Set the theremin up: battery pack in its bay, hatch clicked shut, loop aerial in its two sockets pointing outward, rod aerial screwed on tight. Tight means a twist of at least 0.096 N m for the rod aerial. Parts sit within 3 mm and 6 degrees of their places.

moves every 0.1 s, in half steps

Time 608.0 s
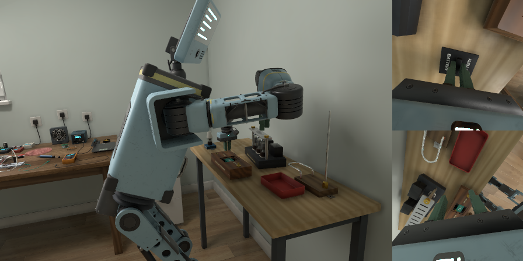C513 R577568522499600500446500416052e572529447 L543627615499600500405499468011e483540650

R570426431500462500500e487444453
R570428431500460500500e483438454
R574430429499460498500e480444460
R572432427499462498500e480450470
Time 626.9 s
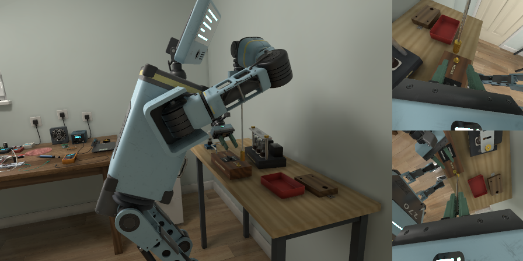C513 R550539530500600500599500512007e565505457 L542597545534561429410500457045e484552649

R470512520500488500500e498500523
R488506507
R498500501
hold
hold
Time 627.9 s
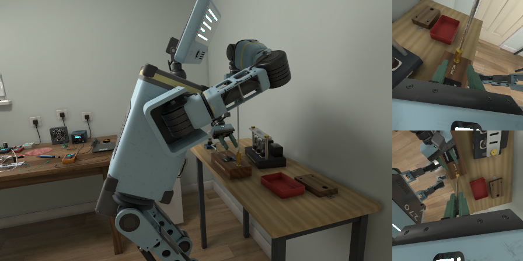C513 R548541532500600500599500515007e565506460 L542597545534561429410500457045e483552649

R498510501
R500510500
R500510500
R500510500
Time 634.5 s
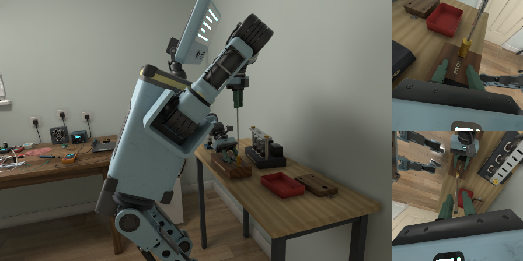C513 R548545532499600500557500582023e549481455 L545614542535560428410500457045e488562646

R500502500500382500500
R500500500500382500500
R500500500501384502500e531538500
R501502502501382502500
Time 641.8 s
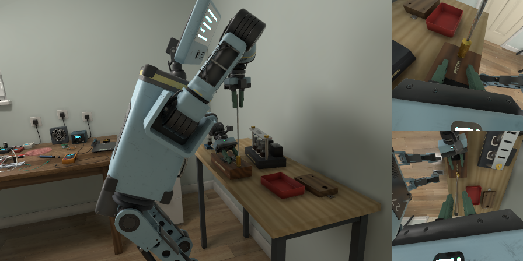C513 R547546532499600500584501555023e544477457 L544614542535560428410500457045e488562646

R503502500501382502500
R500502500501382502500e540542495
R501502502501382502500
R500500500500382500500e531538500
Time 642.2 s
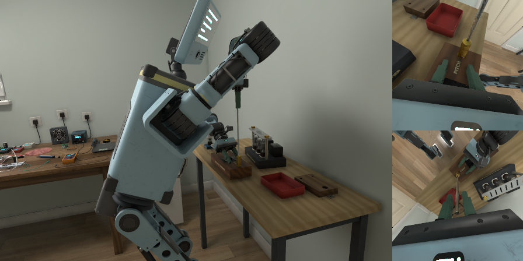C513 R548546532499600500510500599023e554487455 L544614542535560428410500457045e488562646

R500500500502382499500
R500502500503382500500e525536502
R501502502501382502500
R501500502500382500500
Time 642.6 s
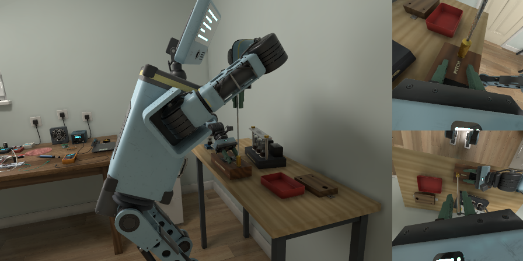C513 R548546532499600500429499571023e560495456 L544614542535560428410500457045e488562646

R501502502500382500500e520536509
R500502500500382500500
R500500500500380500500e516532507
R500502500501382502500
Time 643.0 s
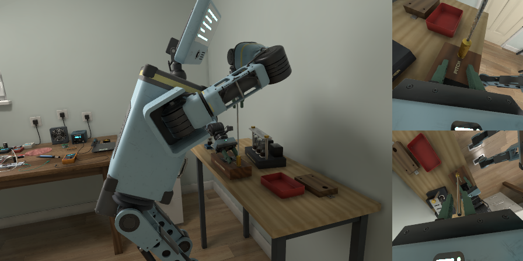C513 R548546532499600500401499489023e564503458 L544614542535560428410500457045e488562646

R501502502501382502500
R501502502500382500500e512532511
R501500502502380499500
R500500500503380500500e509528511
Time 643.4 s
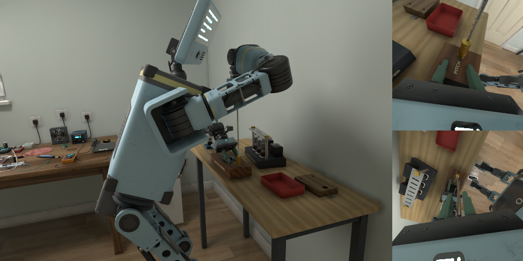C513 R548546532499600500446500416023e567511460 L544614542535560428410500457045e488562646

R500500500501382502500
R500500500500382500500
R501502502500382500500e507526512
R501502502503382500500
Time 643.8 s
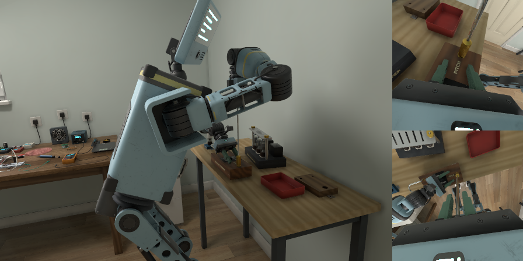C513 R548546532499600500532500405023e569517462 L545614542535560428410500457045e488562646

R500500500503382500500
R500502500500380500500e505526509
R501500502500380500500
R501500502501382502500
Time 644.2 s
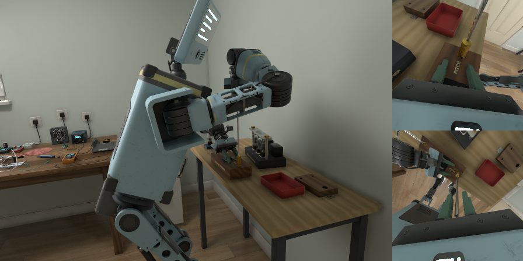C513 R548546532500600500594500465023e569523465 L544614542535560428410500457045e488562646

R500502500501394502500
R500500500502436499500
R500500500500478500478
Re500496497
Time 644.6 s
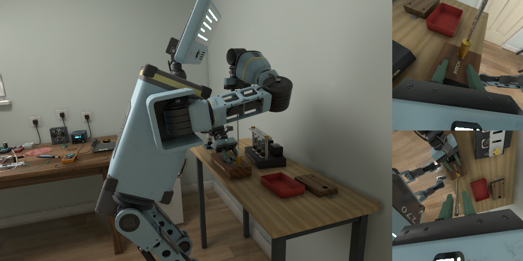C513 R548546532499600500599501515016e570526467 L544614542535560428410500457045e488562646

R501502502500500500500
R503500500
R503500500500512503500e500488490
R503502500500556503500
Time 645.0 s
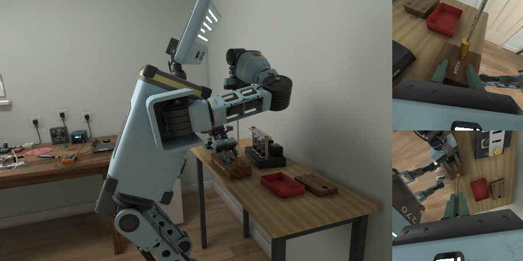C513 R547546532500600500599500512007e570525466 L544614542535560428410500457045e488562646

R503502500498598501500e497474487
R503502500498616501500
R503502500498620501500e495472488
R503502500498620501500
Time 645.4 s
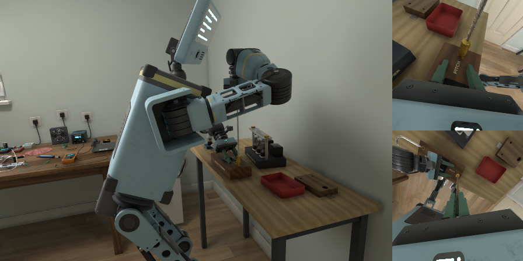C513 R547546532500600500578500437007e569519463 L544614542535560428410500457045e488562646

R503502500498618501500e494474487
R504502502498620501500
R503502500498620501500e491468486
R504502499498620501500
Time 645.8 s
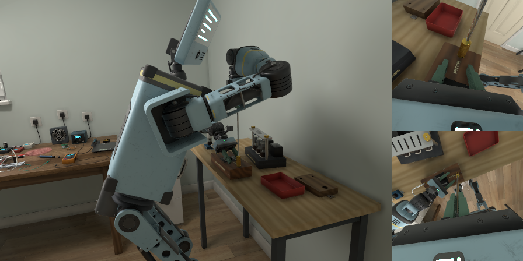C513 R547546532500600500500500400007e567513460 L544614542535560428410500457045e488562646

R504502502498618501500e490468488
R504502502498618501500
R504504499498620501500e487466490
R504504499498618501500
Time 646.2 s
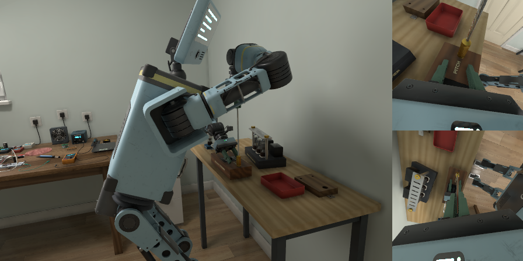C513 R547546532500600501422500437007e565506458 L544614542535560428410500457045e488562646

R504504499498618501500e485468491
R506504501498620501500
R506504501498618501500e481464495
R506504501498620501500
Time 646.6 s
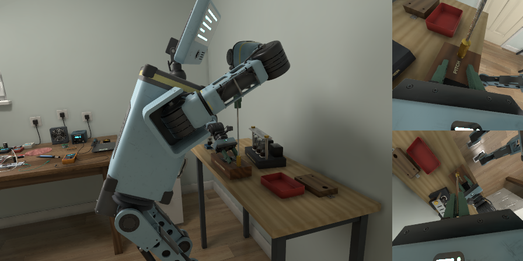C513 R547546532500600501402500520007e561498456 L544614542535560428410500457045e488562646

R504504499498620501500e476462496
R504504499498620501500
R504504499498618501500e473462499
R504504499498618501500
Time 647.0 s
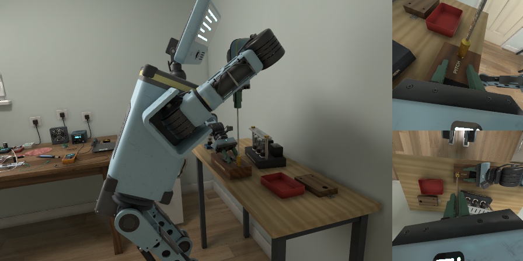C513 R547546532500600501454500589007e556490455 L544614542535560428410500457045e488562646

R504502499498620501500e468460503
R504502499498618501500
R506502501498618501500e463460505
R504502499498618501500
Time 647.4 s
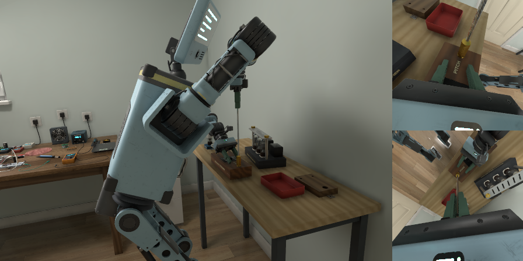C513 R547546532500600500541500591007e549481456 L544614542535560428410500457045e488562646

R504502499498620501500e455460509
R506502498498618501500
R506502498498608501500
R506502498497564500500
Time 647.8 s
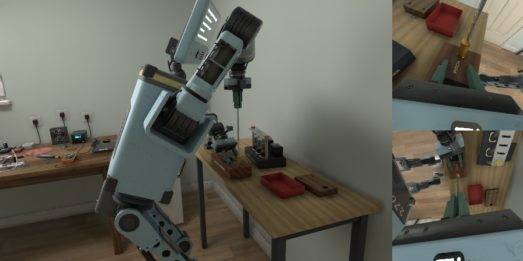C513 R547546532499600501596500528007e540474457 L544614542535560428410500457045e488562646

R504502499497522500500e500500503
hold
hold
R503500500500500500500
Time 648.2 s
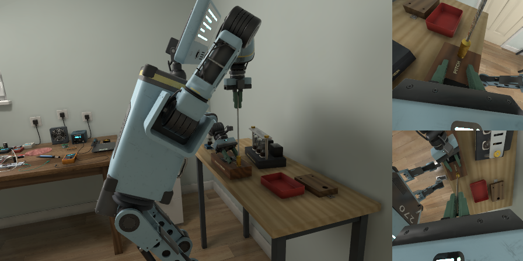C513 R547546532499600501598500519007e539473458 L544614542535560428410500457045e488562646

hold
hold
hold
R503500500500498500516
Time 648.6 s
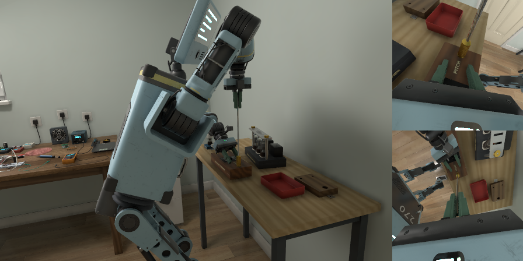C513 R547546532500600501598500518008e539473457 L544614542535560428410500457045e488562646

hold
hold
R501502502
R501502502498494501500
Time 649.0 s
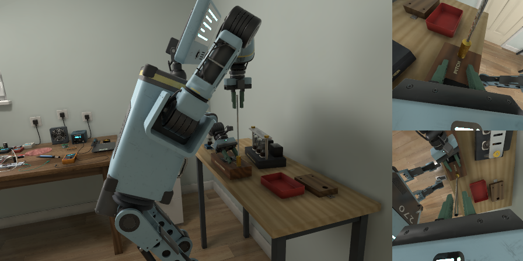C513 R547546532500600501598500519023e539473457 L544614542535560428410500457045e488562646

R500502500498456501500e554544489
R502502499498410501500e591582482
R507504496501390502500
R504502499503388500500
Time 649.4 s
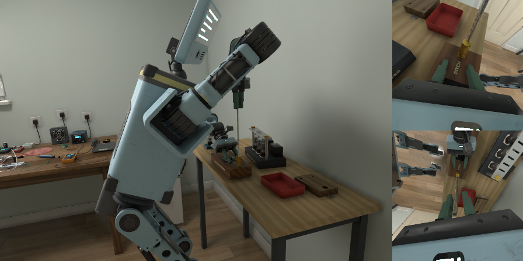C513 R548547532499600500566500575023e553486455 L545614542535560428410500457045e487562646

R498500501502386499500
R498500501500386500500
R501502502500386500500e524536507
R501502502501388502500
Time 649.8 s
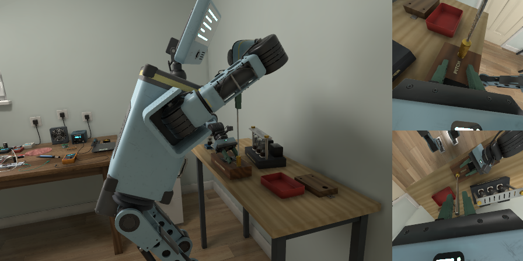C513 R548546532500600500487500599023e559495456 L545614542535560428410500457045e487562646

R500500500501392502500
R501500502500396500500e511520504
R501502502500396500500
R500500500500390500500e511522507
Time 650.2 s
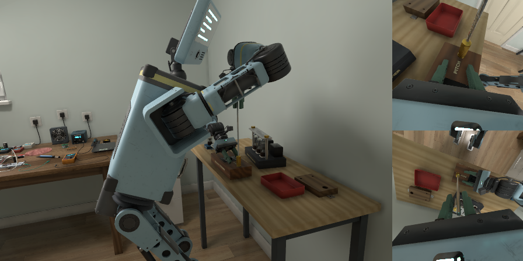C513 R548546532499600500420499559023e563501457 L544614542535560428410500457045e488562646

R500500500501388502500
R500500500500386500500
R501502502500386500500e512528508
R501502502503386500500
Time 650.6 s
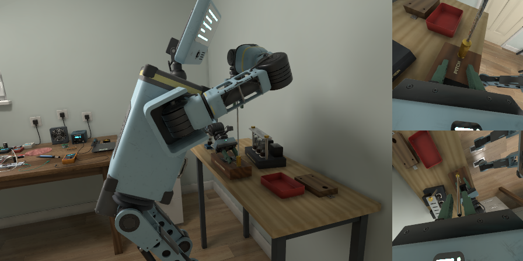C513 R548546532499600500402499478023e566507459 L545614542535560428410500457045e487562646

R500502500501386502500
R500502500500384500500
R501500502502386499500e508526509
R501500502503386500500
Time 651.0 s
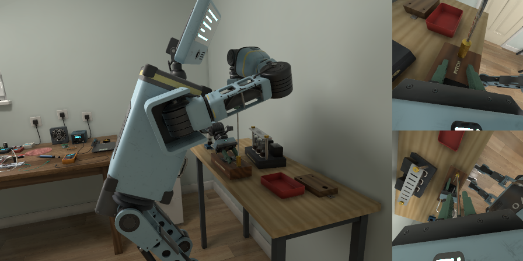C513 R548546532499600500453500412023e568515461 L544614542535560428410500457045e488562646

R500500500500386500500
R500502500500386500500e504524515
R501500502501386502500
R501500502501386502500
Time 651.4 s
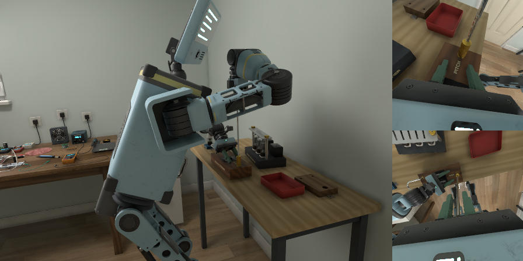C513 R548546532499600500536500407023e569520464 L544614542535560428410500457045e488562646

R500502500502388499500e504522507
R502500499502392499500e500500500
R500500500501392502500e499492496
R501500502501390502500
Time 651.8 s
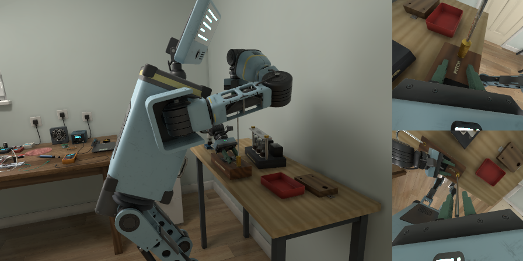C513 R548546532499600500593501463023e569522464 L544614542535560428410500457045e487562646

R501502502503408500500
R501502502500452500500
R502500499500486500478
R500500500500500500500
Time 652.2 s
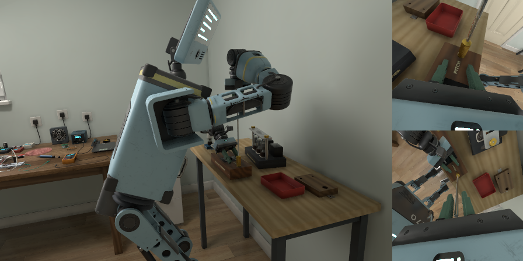C513 R548546532499600500600501495013e570525466 L544614542535560428410500457045e487562646

hold
hold
hold
hold
R503502500500522503500e498480488
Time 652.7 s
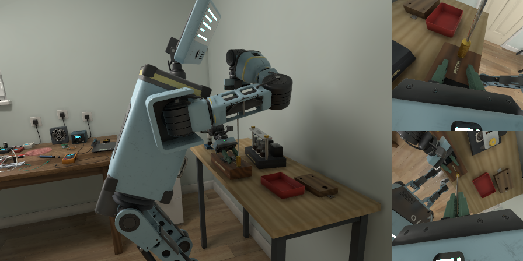C513 R547546532500600500600500494007e570524466 L544614542535560428410500457045e487562646

R503502500498566501500
R503502500498602501500
R504502499498616501500e496472485
R503502500498616501500
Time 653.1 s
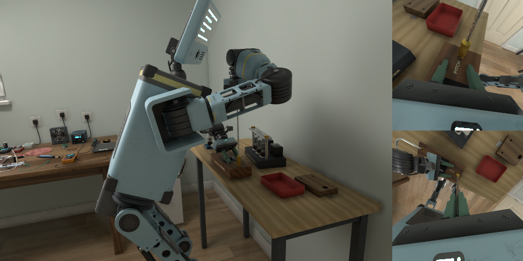C513 R547546532500600500576500435007e569518463 L544614542535560428410500457045e488562646

R503504500498616501500
R506504501498614501500e494476489
R504504499498616501500
R504504499498616501500e491470486
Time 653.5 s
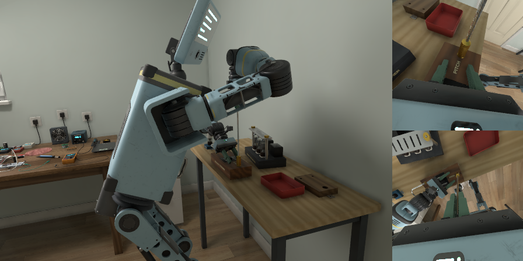C513 R547546532500600500500500400007e567513460 L544614542535560428410500457045e488562646

R506504501498616501500
R506504501498616501500e488468492
R504504499498614501500
R504504499498614501500e485466491
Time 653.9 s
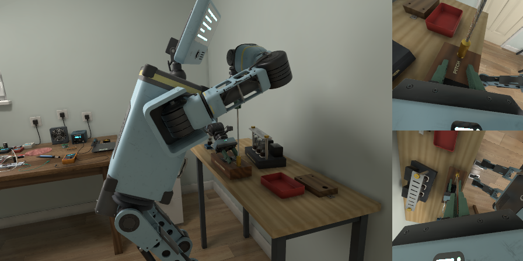C513 R547547532500600501424500435007e565506458 L544614542535560428410500457045e488562646

R506504501498614501500
R504504499497614500500
R504504499496616501500e481464495
R504504499497616503500
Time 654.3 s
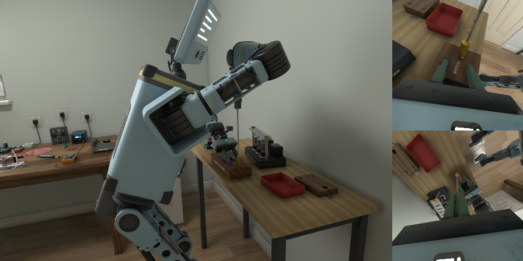C513 R547547532500600501401500515007e561498456 L544614542535560428410500457045e488562646

R504504499497616503500e477464498
R504504499497614503500
R504504499497614503500e474464500
R504504499498614501500 L501506502
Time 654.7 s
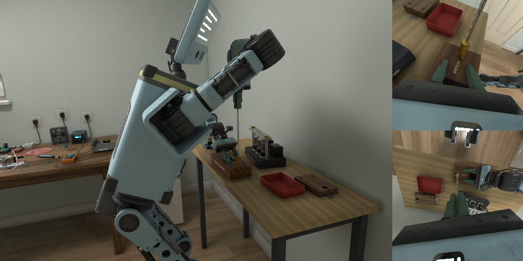C513 R547547532500600500447500585007e556490455 L544614542535560428410500457045e488562646

R504504499498616501500e470462501 L503494500
R504504499498616501500 L505486491503496500500
R504504499498616501500e464460504 L509482477502494499500
R503504497499614498500 L510490468501492502500
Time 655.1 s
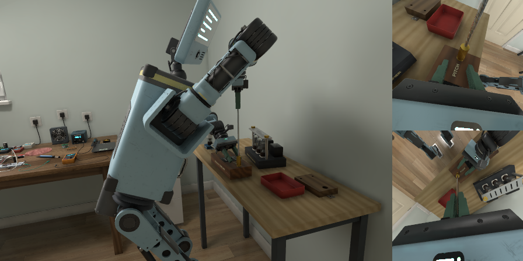C513 R548547532499600500530500595007e549482456 L545612539536561429411500455045e489564644

R503504497499614498500 L513496466501492502500
R504504499497614500500e455462511 L513498466500492500500
R504504499497614500500 L512498467500492500500
R503504497497594500500e474480509 L508498472500492500500
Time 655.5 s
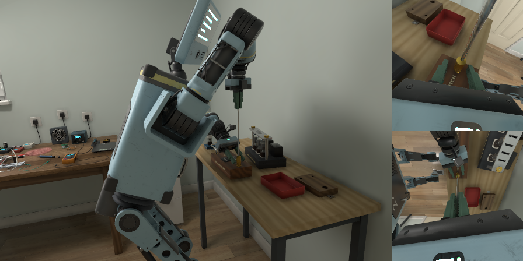C513 R548547532499600501592501540007e540474457 L548611532540562432414500449045e495570639

R502504496497548500500
R503504497497514500524 L502502496500500500460
L500502500500500500460
L500500500500500500460
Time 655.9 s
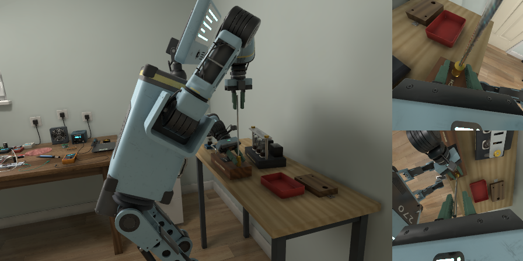C513 R548547532499600500598501519030e539473458 L549611530541562433415500448029e496572638

L500500500500500500471
hold
hold
R500500500
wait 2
L497502500500520500500
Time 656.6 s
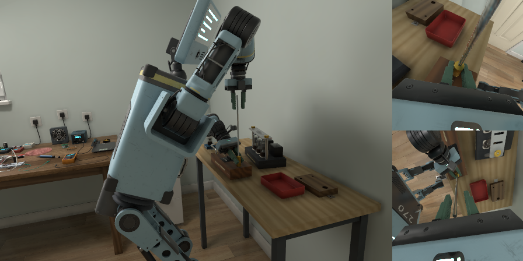C513 R548547532499600500598501519031e539473458 L548611530541562433415500448019e496572638

L496502498500538500500
L497502500502542499500e539426504
L498502501503538500500e533446496
L498502501503538500500e521484491
